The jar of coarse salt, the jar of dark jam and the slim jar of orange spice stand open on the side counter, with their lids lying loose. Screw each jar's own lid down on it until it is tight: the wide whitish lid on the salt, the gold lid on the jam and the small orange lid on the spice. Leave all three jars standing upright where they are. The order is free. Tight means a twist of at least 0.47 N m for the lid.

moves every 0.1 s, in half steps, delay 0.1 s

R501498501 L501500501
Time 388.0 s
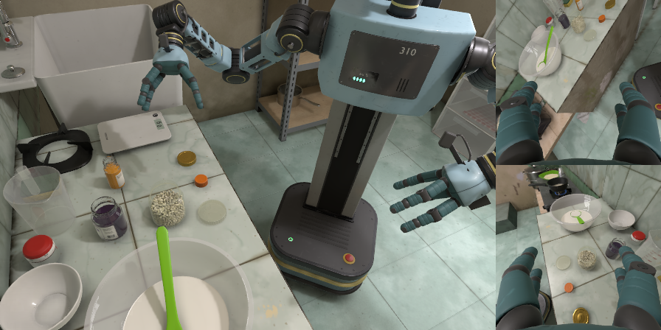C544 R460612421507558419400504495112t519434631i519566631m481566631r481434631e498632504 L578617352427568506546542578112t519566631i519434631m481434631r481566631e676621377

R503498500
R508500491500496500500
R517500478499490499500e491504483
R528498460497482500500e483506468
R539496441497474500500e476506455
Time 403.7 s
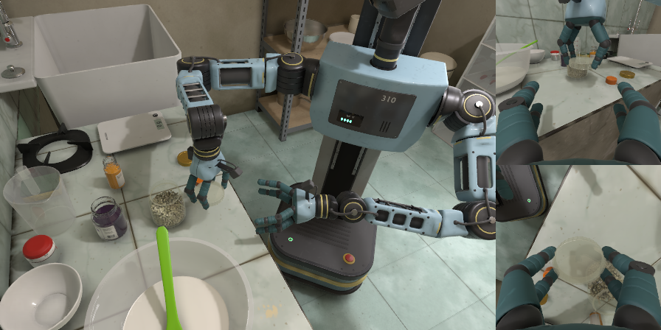C544 R480654394500600500443500418061t519463631i519540631m481539631r481463631e469618467 L516665387401512509509500600111t519564631i519436631m481436631r481564631e647658374

R378448543500542500500
R359478546499540501500
R354494549500538503500
R368500545500534503500
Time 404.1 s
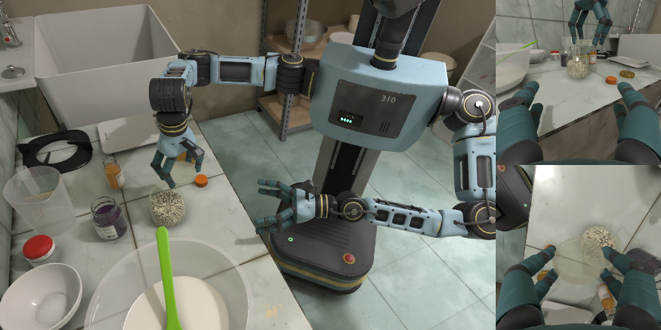C544 R459648401501600500425500433061t519463631i519540631m481539631r481463631e469617473 L516665387401512509509500600111t519564631i519436631m481436631r481564631e647658374

R393502538500528503500
R431502526
hold
hold
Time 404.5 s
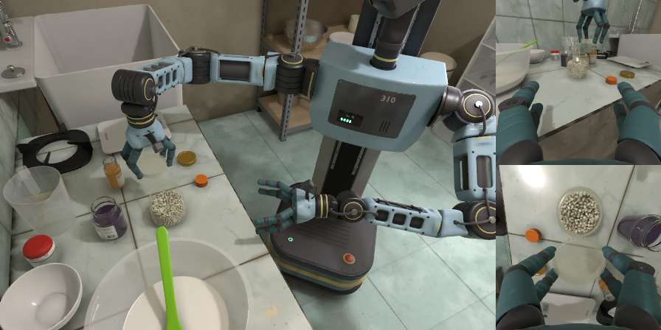C544 R445648406500600500418500443061t519463631i519540631m481539631r481463631e469617475 L516665387401512509509500600111t519564631i519436631m481436631r481564631e647658374

R497498503501502501500
hold
R501498501
hold
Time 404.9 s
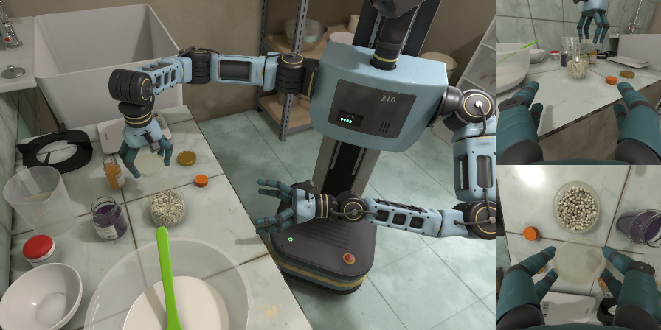C544 R444648406500600501418500443061t519463631i519540631m481539631r481463631e469617475 L516665387401512509509500600111t519564631i519436631m481436631r481564631e647658374

hold
hold
R519500482496488504500
R535502464492478509500
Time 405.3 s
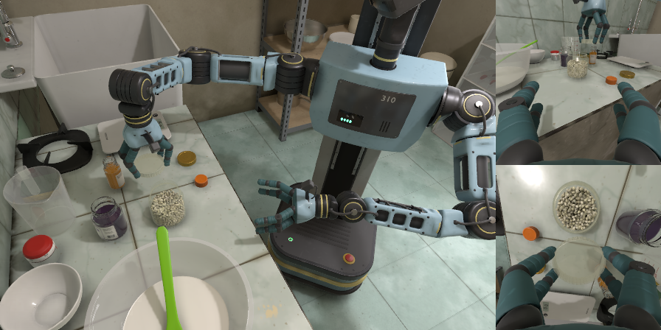C544 R445648406499600500418500442061t519463631i519540631m481539631r481463631e469617474 L516665387401512509509500600111t519564631i519436631m481436631r481564631e647658374

R551504446488468513500
R558504442487464515500
R554510446488466513500
R543516455492472512500
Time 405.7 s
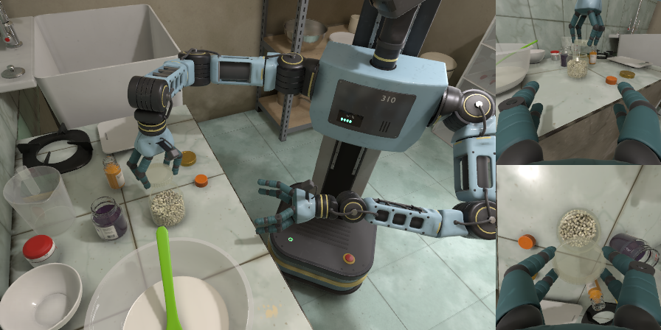C544 R453649396492599493431489428061t519463631i519540631m481539631r481463631e469617472 L516665387401512509509500600111t519564631i519436631m481436631r481564631e647658374

R528518472496482507500
R515516486i501460488m501461488r501536489
R507512495
R501510499
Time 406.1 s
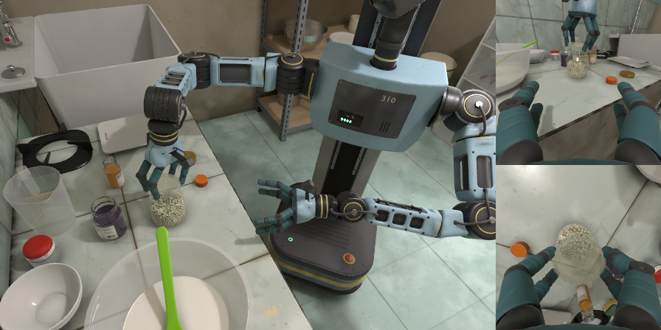C544 R456652392489599491437486423061t519463631i519540631m481539631r481463631e469618471 L516665387401512509509500600111t519564631i519436631m481436631r481564631e647658374

R497506497i501461489m501462489r501536490
R494504495i501461489m501462489r501536490
R494504495500500497500i501461489m501462489r501536490
R497506497505500494500i501461489m501462489r501536490
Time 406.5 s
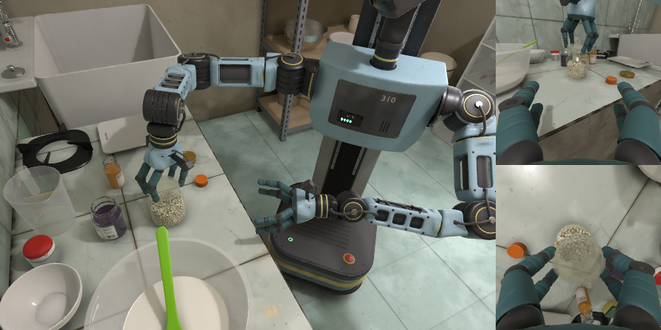C544 R455654392490599491437486423061t519462631i519540631m481539631r481463631e469618470 L516665387401512509509500600111t519564631i519436631m481436631r481564631e647658374

R497508497512500487500i501461489m501462489r501536490
R498508496518500484500i501461489m501462489r501536490
R500506497515500486500i501461489m501462489r501536490
R503502500508500491500i501461489m501462489r501536490
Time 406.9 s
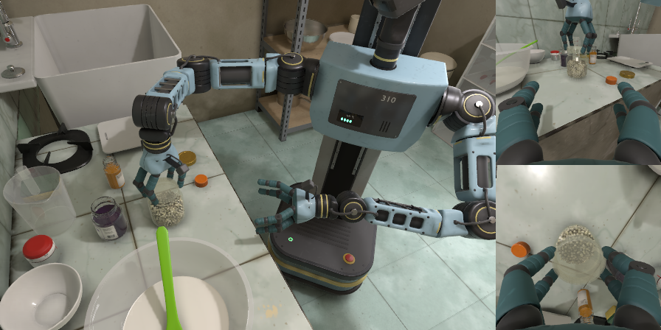C544 R455655391498600498436498423061t519462631i519540631m481539631r481463631e469619465 L516665387401512509509500600111t519564631i519436631m481436631r481564631e647658374

Ri501461489m501462489r501536490
Rt499524495i501461489m502462489r502536490
R501498501i502461489m502462489r502536490
Ri502461489m502462489r502536490
